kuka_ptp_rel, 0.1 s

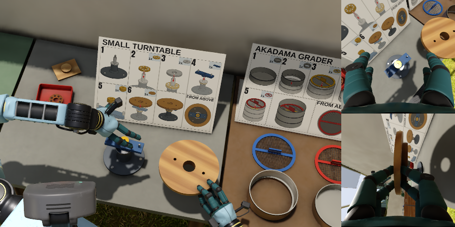R joints -5 29 6 102 122 -63 97, 483 -186 125, 44 89 11, 4 10 -99, 5, tips 19 -11 131, 19 10 130, -19 10 130, -19 -10 131. L joints 92 58 -78 129 -109 73 -42, 486 119 220, 57 -27 -77, -43 -90 0, 112, tips 19 66 131, 19 -66 131, -19 -66 131, -19 66 131. Torso joints 653. Base. Camera -275 -353 1717, 50 21 -84, 49 -87 8

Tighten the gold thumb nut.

R: GRIP(0.0)
